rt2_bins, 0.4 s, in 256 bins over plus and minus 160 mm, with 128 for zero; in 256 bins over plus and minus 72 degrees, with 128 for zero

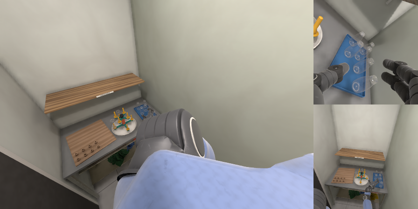R 365 -894 963, 42 -84 -34, -48 -53 70, 70, tips 0 -47 176, 15 46 178, -15 45 178. Base. Head -77 38. Camera 70 -92 1760, 18 -77 -62, -97 -23 0

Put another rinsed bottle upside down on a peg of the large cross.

0 70 103 74 137 80 126 137 128 128 128 128 128 128 128 128 128 128 128 128 128 128
